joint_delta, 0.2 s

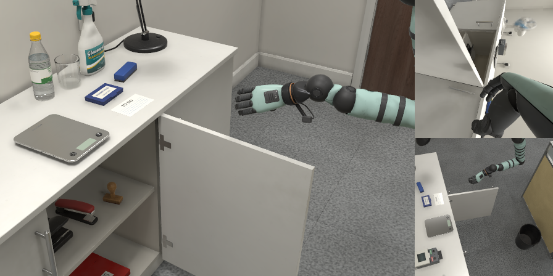R joints 29 -27 130 8 -38 -70, 306 -239 765, 18 -82 -54, 98 20 2, 48, tips 15 15 124, 23 78 126, 5 79 125, -14 78 122, -35 79 109. Torso joints 160. Base. Camera 781 1118 1575, -21 -81 -54, -97 23 2

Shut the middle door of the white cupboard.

R517501489480510506501t500500500i500500500r500500500l500501500 B500500500
